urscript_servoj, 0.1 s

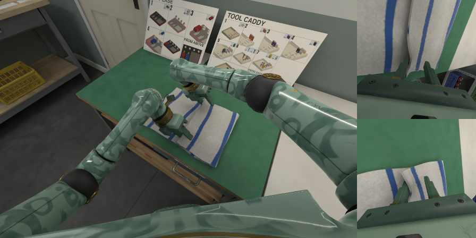R joints 76 8 -87 52 108 -139 -46, 545 -198 845, -15 -58 -80, -54 -63 55, 40. L joints 37 3 -43 90 93 -113 53, 397 -72 841, -22 -55 -81, -53 -62 57, 40. Torso joints 320. Base. Head -8 56. Camera 143 -10 1344, 55 -8 -83, -14 -99 0
servoj([1.3313, 0.1388, -1.5234, 0.9001, 1.8910, -2.4289, -0.8063]) # right
rq_move(163) # right
servoj([0.6476, 0.0471, -0.7465, 1.5744, 1.6144, -1.9722, 0.9165]) # left
rq_move(163) # left
set_torso([0.320])
set_base([0.000, 0.000, 0.0000])
set_head([-0.1397, 0.9763])

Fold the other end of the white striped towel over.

servoj([1.3300, 0.1411, -1.5035, 0.9105, 1.8489, -2.3831, -0.8273]) # right
servoj([0.6617, 0.0507, -0.7579, 1.5840, 1.5925, -1.9958, 0.9385]) # left
set_head([-0.1378, 0.9760])
